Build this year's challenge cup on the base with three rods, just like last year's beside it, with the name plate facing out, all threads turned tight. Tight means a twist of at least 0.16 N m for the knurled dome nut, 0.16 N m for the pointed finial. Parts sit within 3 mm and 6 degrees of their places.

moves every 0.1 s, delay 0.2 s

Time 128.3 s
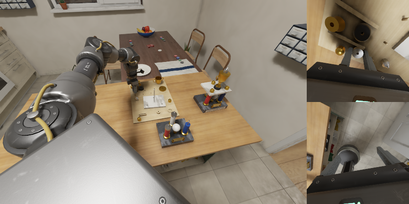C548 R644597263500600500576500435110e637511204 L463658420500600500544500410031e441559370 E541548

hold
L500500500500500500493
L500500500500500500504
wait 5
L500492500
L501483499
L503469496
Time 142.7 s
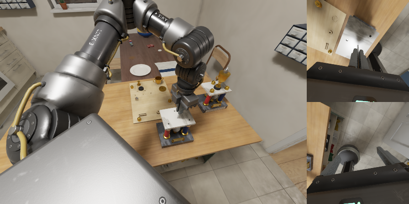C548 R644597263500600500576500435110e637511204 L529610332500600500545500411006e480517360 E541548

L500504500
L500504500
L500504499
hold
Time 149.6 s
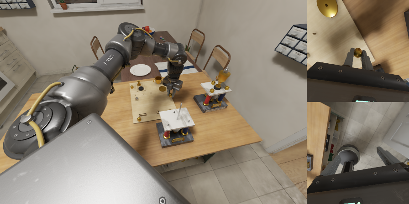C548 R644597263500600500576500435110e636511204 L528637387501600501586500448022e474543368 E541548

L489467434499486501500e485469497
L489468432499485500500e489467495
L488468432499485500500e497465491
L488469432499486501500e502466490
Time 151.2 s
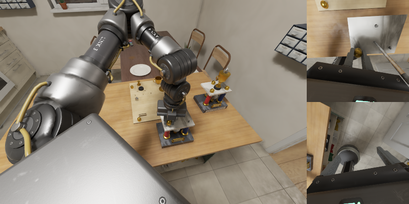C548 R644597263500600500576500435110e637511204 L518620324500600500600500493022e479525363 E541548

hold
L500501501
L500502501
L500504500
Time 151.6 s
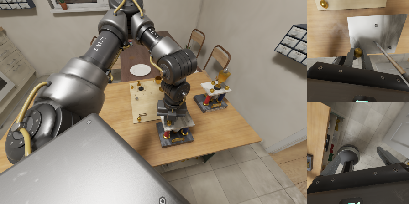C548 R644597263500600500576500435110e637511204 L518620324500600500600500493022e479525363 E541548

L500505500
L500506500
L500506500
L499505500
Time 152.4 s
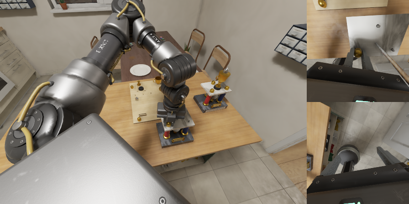C548 R644597263500600500576500435110e637511204 L518623324500600500600500493022e480528364 E541548

hold
hold
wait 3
L500500500500524500500
L500500500500549500500
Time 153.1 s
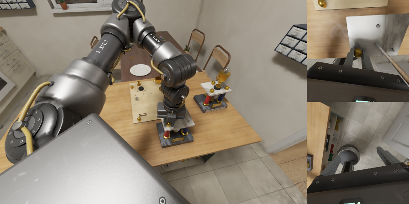C548 R644597263500600500576500435110e637511204 L518623324500600500600500491022e480528364 E541548

L500500500500566500500e501501500
L500500500500567500500
L500500500500567500500
L500500500500568499504
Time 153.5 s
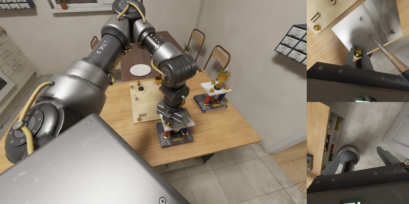C548 R644597263500600500576500435110e637512204 L518623324500600500569500428022e480529364 E541548

L500500500500567499500e500501499
L500500500500559500510
L500500500500518500505
L500499499500472500500
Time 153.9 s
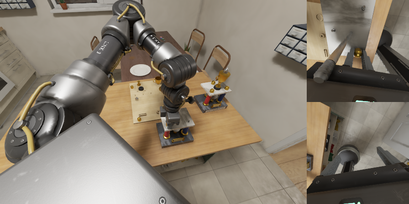C548 R644597263500600500576500435110e637512204 L518623324500600500490500401033e480529364 E541548

L500499500500441500500e499498500
L499499500500433500500
L500500500500432500500e500496499
L500500499500433500500
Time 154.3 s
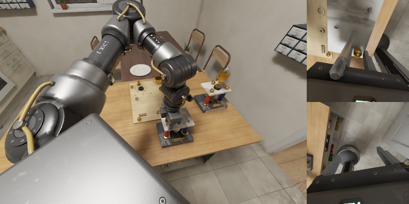C548 R644597263500600500576500435110e637511204 L518623324500600500553500415028e480529364 E541548

L500500500500433500500
L499500500500441500489e500498499
L499500500500483500500
L500500500500529500500
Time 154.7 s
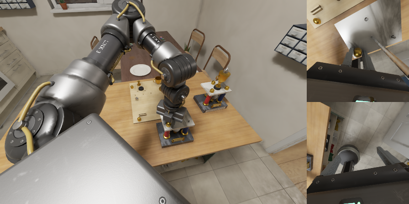C548 R644597263500600500576500435110e637511204 L518623324500600500598500481023e480528364 E541548

L500500500500559500500
L500500500500566500500e501501500
L500500500500568500500
L500500500500568500500
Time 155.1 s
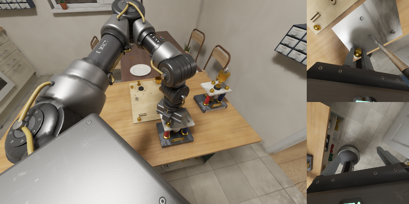C548 R644597263500600500576500435110e637511204 L518623324500600500569500428022e480529364 E541548

L500500500500568500500e500501500
L500500500500559500510
L500500500500518500505
L500500500500471500500
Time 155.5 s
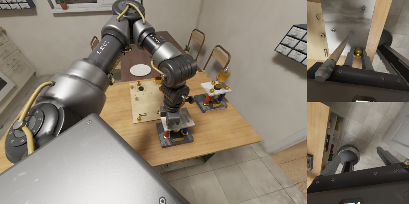C548 R644597263500600500576500435110e637511204 L518623324500600500489500401026e480529364 E541548

L500500500500441500500e500496499
L500500500500433500500
L500500500500432500500
L499500500500432500500
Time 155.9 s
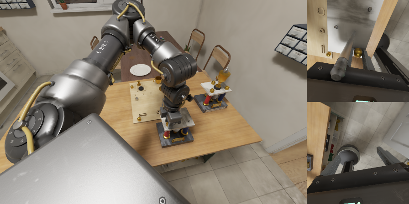C548 R644597263500600500576500435110e637511204 L518623324500600500553500415027e480528364 E541548

L499500500500432500500e501496498
L500500500500441500489
L500500500500482500500
L501500499500529500500
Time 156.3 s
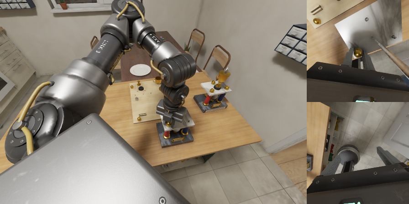C548 R644597263500600500576500435110e637511204 L518623324500600500597500475027e480528364 E541548

L500500500500560500500
L500500500500567500500e501501500
L500500500500567500500
L500500500501567500500
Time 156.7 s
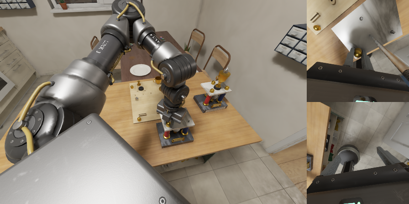C548 R644597263500600500576500435110e637512204 L518623324500600500560500420022e480529364 E541548

L500500500500567500500
L500500500500559500510e500500500
L500500500500517500505
L500500500500471500500
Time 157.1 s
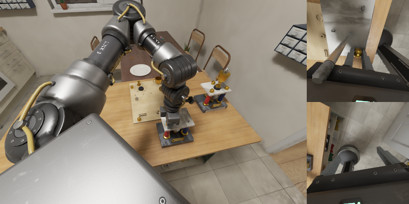C548 R644597263500600500576500435110e637511204 L518623324500600500483500401022e480530364 E541548

L500500500500441500500
L499500500500434500500e500497499
L499500500500432500500
L500499499500432500500
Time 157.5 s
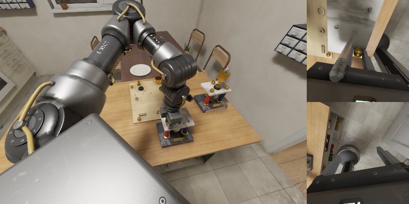C548 R644597263500600500576500435110e637511204 L518623324500600500543500410027e480529364 E541548

L500500499500432500500e501498499
L500500500500441500490
L500500501500482500500
L500500500500529500500
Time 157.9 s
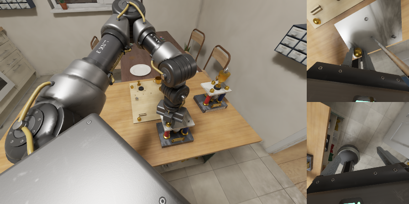C548 R644597263500600500576500435110e637511204 L518623324500600500597500475027e480528364 E541548

L500500500500559500500e500499500
L500500500500566500500
L500500500500568500500
L500500500500568500500
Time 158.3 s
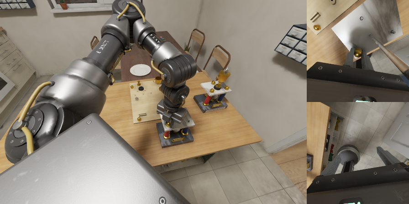C548 R644597263500600500576500435110e637511204 L518623324500600500561500421022e480528364 E541548

L500500500500568499500e500501500
L500500500500559499510
L500500500500518500505
L500500500500471500500
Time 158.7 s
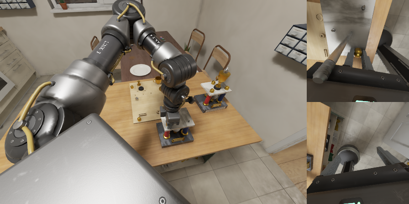C548 R644597263500600500576500435110e637512204 L518623324500600500489500401022e480529364 E541548

L500499500500441500500
L500499500500433500500e500497499
L500500500500433500500
L500500500500432500500
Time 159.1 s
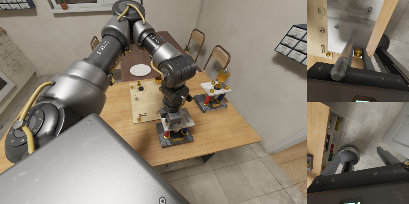C548 R644598263500600500576500435110e637512204 L518623324500600500543500410027e480529364 E541548

L500500499500433500500e501497499
L500500500500436500500
L500500500500458500500
L499500500500481500500
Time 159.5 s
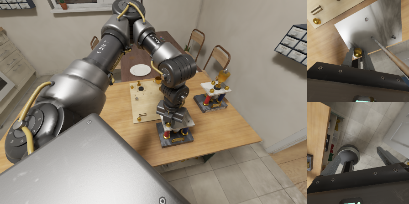C548 R644597263500600500576500435110e637512204 L518623324500600500597500476027e480528364 E541548

hold
hold
hold
L500500500500525500490
L500500500500550500500e501501499
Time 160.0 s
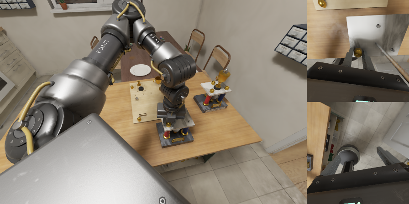C548 R644597263500600500576500435110e637512204 L518623324500600500600500493027e480528364 E541548

L500500500500565500500
L500500500500567500500
L500500500500567500500e501501499
L500500500500568500500
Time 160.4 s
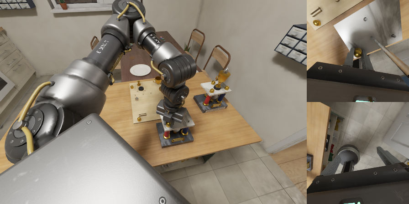C548 R644597263500600500576500435110e637512204 L518623324500600500569500427022e480529364 E541548

L500500500500567500500
L500500500500559500510
L500500500500518500505e501499499
L500500500500471500500
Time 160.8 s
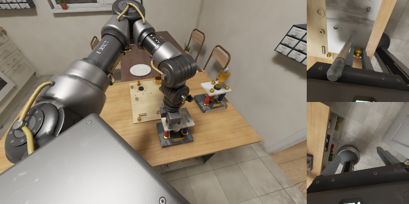C548 R644597263500600500576500435110e637512204 L518623324500600500489500401022e480530364 E541548

L500500500500441500500
L500500499500433500500e501497499
L500500500500432500500
L500499500500432500500
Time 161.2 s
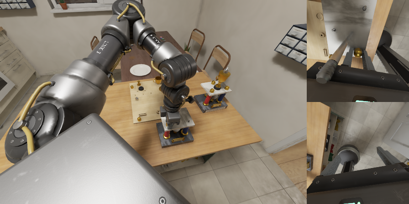C548 R644597263500600500576500435110e637511204 L518623324500600500533500405027e480529364 E541548

L499500500500433500500
L499500500500441500490e501497498
L500500500500482500500
L500500500500529500500
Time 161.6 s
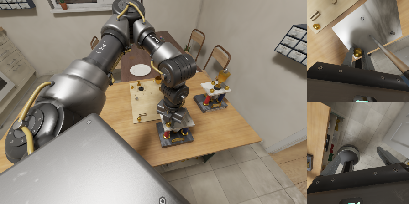C548 R644597263500600500576500435110e637512204 L518623324500600500597500475027e480529364 E541548

L500500499500560500500
L500500499500567500500e501501500
L500500500500567500500
L500500500500567500500
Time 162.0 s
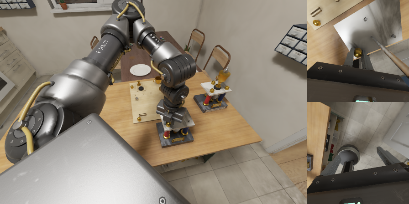C548 R644597263500600500576500435110e637511204 L518623324500600500569500427022e480529364 E541548

L500500500500567500500e500500500
L500500500500559500510
L500500500500519500505
L500500500500472500500
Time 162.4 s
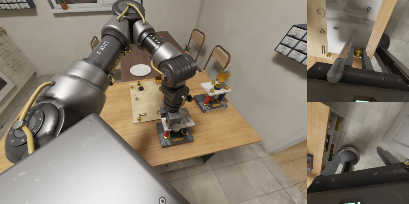C548 R644597263500600500576500435110e637511204 L518623324500600500490500401022e480529364 E541548

L500500500500440500500
L500499500500433500500e500497499
L500499500500433500500
L500499500500433500500
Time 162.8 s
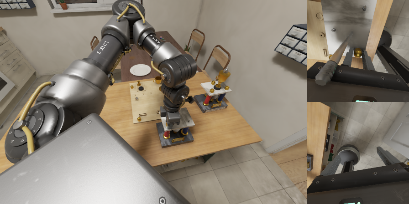C548 R644597263500600500576500435110e637511204 L518623324500600500543500410027e480529364 E541548

L499500499500433501500e502498499
L499500500500440501489
L500500500500481500500
L500501500500529500500
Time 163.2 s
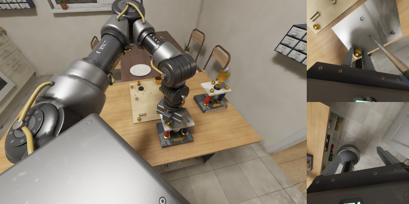C548 R644597263500600500576500435110e637512204 L518623324500600500597500475027e480529364 E541548

L500500500500560500500e501500499
L500500500500567500500
L500500500500568499500
L500500500500567499500e499501500
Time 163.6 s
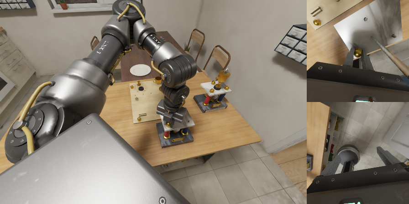C548 R644597263500600500576500435110e637511204 L518623324500600500568500427022e480529364 E541548

L500500500500567499500
L500500500500559500510
L500500500500518500505
L500500500500471500500e501498499
